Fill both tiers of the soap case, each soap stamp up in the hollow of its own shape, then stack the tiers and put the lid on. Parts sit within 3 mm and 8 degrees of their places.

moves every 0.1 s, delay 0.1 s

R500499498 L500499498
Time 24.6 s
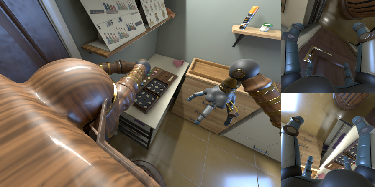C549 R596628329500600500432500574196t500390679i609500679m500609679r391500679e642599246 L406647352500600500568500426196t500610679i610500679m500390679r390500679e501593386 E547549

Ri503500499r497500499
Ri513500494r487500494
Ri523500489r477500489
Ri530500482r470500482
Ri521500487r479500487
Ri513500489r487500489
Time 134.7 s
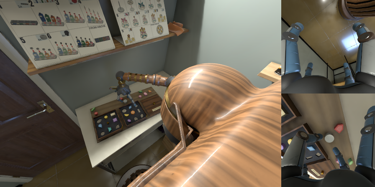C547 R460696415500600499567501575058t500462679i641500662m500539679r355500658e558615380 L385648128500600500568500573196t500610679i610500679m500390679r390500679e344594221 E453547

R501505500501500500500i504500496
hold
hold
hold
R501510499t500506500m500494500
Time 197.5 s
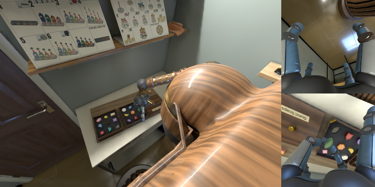C547 R503691380499600501400499499019t500483679i640500663m500521679r357500660e601585369 L385648128500600500568500573196t500610679i610500679m500390679r390500679e344594222 E453547

R501511484499509499500
R501513493
R501514497499501500500
R501511499
R501507499
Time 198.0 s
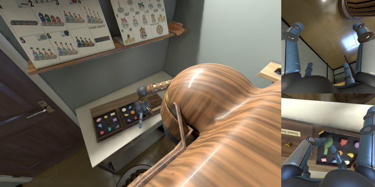C547 R503697374500600500401500512019t500483679i640500663m500521679r357500660e601591368 L385647128500600500568500573196t500610679i610500679m500390679r390500679e344594222 E453547

R500504499
R500502499
hold
hold
hold
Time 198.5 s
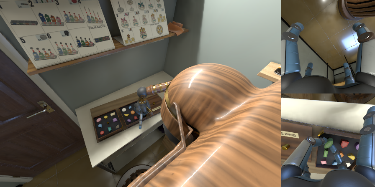C547 R503700374500600500401500512019t500483679i640500663m500521679r357500660e601593367 L385648128500600500568500573196t500610679i610500679m500390679r390500679e344594222 E453547

R501502499500499500500
R501504499
R501505499
R501505500
R500504500
R500504499
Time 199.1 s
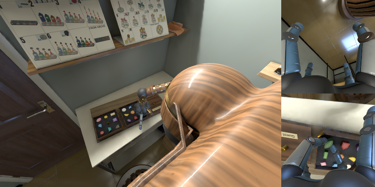C547 R503702374500600500401500511019t500483679i640500663m500521679r357500660e600594367 L385647128500600500568500573196t500610679i610500679m500390679r390500679e344594222 E453547

hold
hold
hold
R501499499501499500500i503500498
Rt500501500i501500499m500499500
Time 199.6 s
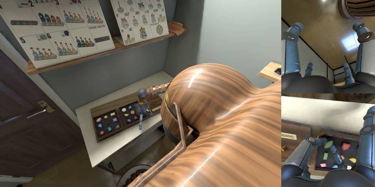C547 R503704374500600500401500511019t500483679i640500663m500521679r357500660e600595367 L385647128500600500568500573196t500610679i610500679m500390679r390500679e344594222 E453547

Rt500499500i499500500m500501500
R500496500t500498500i499500501m500502500
R500486499t500498500m500502500
R501478500t500496500i501500500m500503500
R502480504500499500500t500490500i503500498m500508500r499500499
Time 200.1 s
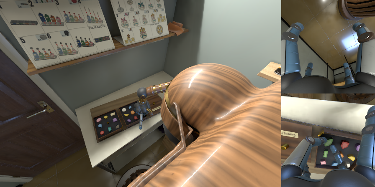C547 R503699374500600501401500510024t500480679i641500662m500523679r357500660e600593367 L385647128500600500568500573196t500610679i610500679m500390679r390500679e344594221 E453547

R504485510499498500500t500487500i504500496m500510500r498500498
R507490522499496500500t500491500i505500496m500507500
R511494535500494500500r497500497
R515496548500492500500i502500498r496500496e500482504
R518498556500491500500e498483505
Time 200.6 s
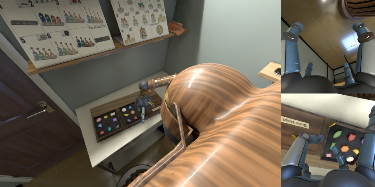C547 R507693387500600500400500502045t500468679i645500658m500533679r357500661e602585368 L385648128500600500568500573196t500610679i610500679m500390679r390500679e344594222 E453547

R518499560501491501500r495500496e495487506
R518499560501491501500
R519499560501491500500r497500498
R519499560501490500500
R518499559501490500500
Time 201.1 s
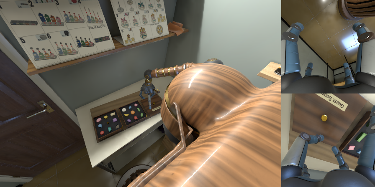C547 R517693421499600499401499484046t500468679i646500658m500533679r353500657e599579371 L385647128500600500568500573196t500610679i610500679m500390679r390500679e344594221 E453547

R517499557501491500500e481502513
R516501550502492500500
R513503540502494499500
R508506525501496499500
R504508513
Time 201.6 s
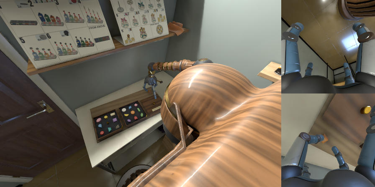C547 R525695448499600499405499469046t500468679i646500658m500533679r355500659e591582377 L385647128500600500568500573196t500610679i610500679m500390679r390500679e344594221 E453547

R502507504502499500500
R501504499
R500502498
hold
hold
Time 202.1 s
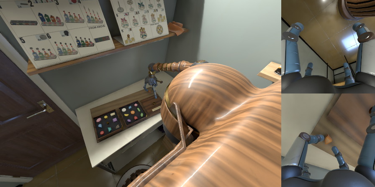C547 R526698451499600500405499467046t500468679i646500658m500533679r355500659e589585377 L385647128500600500568500573196t500610679i610500679m500390679r390500679e344594221 E453547

hold
R500508498t500506500m500495500
R500517498e492509503
R500516499t500506500m500495500
R500509500t500506500m500495500
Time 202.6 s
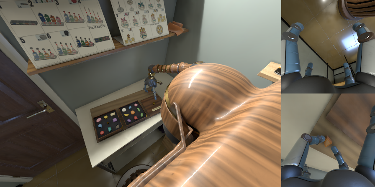C547 R526703451499600500405499467036t500473679i646500658m500529679r355500659e587587378 L385647128500600500568500573196t500610679i610500679m500390679r390500679e344594221 E453547

Rt500506500m500495500
Rt500506500m500495500
Rt500506500m500494500
R500499498t500502499i499500501m500498499r500500499
Rt500501498i498500502m500498498r501500500
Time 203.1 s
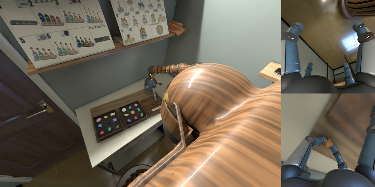C547 R526705451499600500405499468025t500480680i646500658m500524680r355500659e587589378 L385647128500600500568500573196t500610679i610500679m500390679r390500679e344594221 E453547

Ri497500503
Rr498500498
hold
R501497499
R501491499
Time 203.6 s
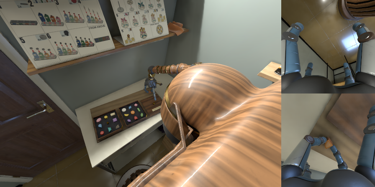C547 R526705451499600500405499467026t500479679i643500660m500525679r361500664e587589378 L385647128500600500568500573196t500610679i610500679m500390679r390500679e344594221 E453547

R500484499
R500476499
R500472498
R497477494500498500500e502484502
R493487489500495500500
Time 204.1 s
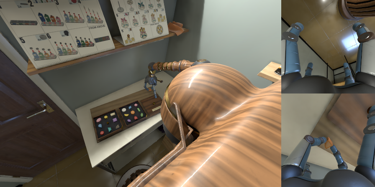C547 R525693450499600501406500466026t500479679i643500661m500525679r361500664e590581377 L385647128500600500568500573196t500610679i610500679m500390679r390500679e344594221 E453547

R485492479500489500500
R477493467499483500500
R469494456499477500500e498493502
R463496449500473500500e495492504
R461498446500472500500e493494505
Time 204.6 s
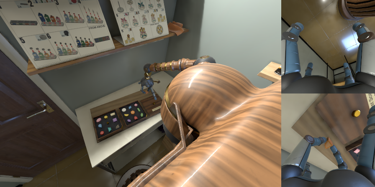C547 R513691433500600500421500439026t500479679i643500661m500525679r361500664e591578377 L385648128500600500568500573196t500610679i610500679m500390679r390500679e344594221 E453547

R461499445499472500500e489497507
R461498446499472500500e483497510
R462499445499472500500e481497511
R461499445499472500500e475500513
R461500446499472500500e471503514
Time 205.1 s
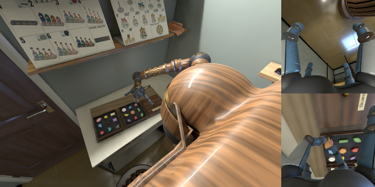C547 R491690403500600501465500406026t500479679i643500661m500525679r361500664e585575381 L385648128500600500568500573196t500610679i610500679m500390679r390500679e344594221 E453547

R462500446499472500500e466502515
R462499446499472500500e462503515
R461499446500472501500e457505514
R461500445500472501500e451504514
R462500445499472500500e448505513
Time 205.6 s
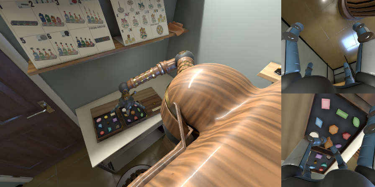C547 R469691373500600501520501402026t500479679i643500661m500525679r361500664e566577389 L385648128500600500568500573196t500610679i610500679m500390679r390500679e344594221 E453547

R463500447499473500500
R467501455500476500500
R474503464500481501500
R484505476499488501500
R493506487499493500500
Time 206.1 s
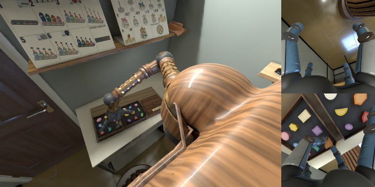C547 R452692349500600500560500420026t500479679i643500661m500525679r361500664e538580394 L385648128500600500568500573196t500610679i610500679m500390679r390500679e345594221 E453547

R498509495
R500512498
R501512500
R501509500500500501500
R501505500
